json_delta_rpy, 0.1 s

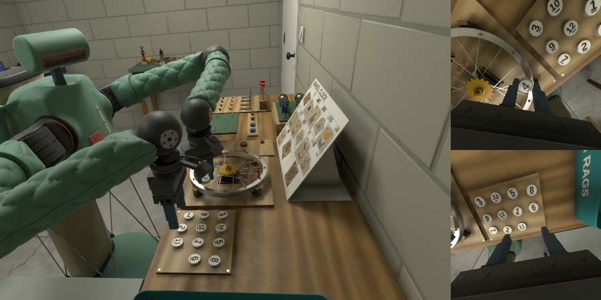R 582 -466 128, 0 0 -100, 1 -100 0, 62. L 607 -249 79, -1 0 -100, -86 -51 0, 28. Base. Camera 779 -947 559, -13 87 -48, 99 10 -8

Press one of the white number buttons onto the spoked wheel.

{"left": {"position": {"x": -0.5, "y": -2.4, "z": -2.1}, "grip": 0.17}}
